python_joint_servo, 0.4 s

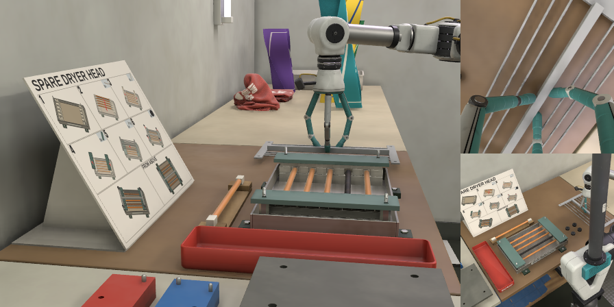R joints 99 78 -87 103 -90 96 -67, 480 -406 5, -1 -3 -100, 4 -100 3, 27, tips 0 -9 197, 22 13 199, -22 13 200. Torso joints 252. Camera 368 1149 325, 22 -95 -21, -97 -23 0
arm.servo_j([1.733, 1.357, -1.522, 1.791, -1.577, 1.668, -1.176])
arm.gripper.move(0.027)
arm.move_thumb(0.000, -0.009, 0.197)
arm.move_index(0.022, 0.013, 0.199)
arm.move_middle(-0.022, 0.013, 0.200)
torso.move(0.252)

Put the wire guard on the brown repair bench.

arm.servo_j([1.710, 1.359, -1.530, 1.800, -1.593, 1.640, -1.168])
arm.gripper.move(0.013)
arm.move_thumb(0.000, 0.003, 0.192)
arm.move_index(0.016, 0.005, 0.197)
arm.move_middle(-0.017, 0.005, 0.198)
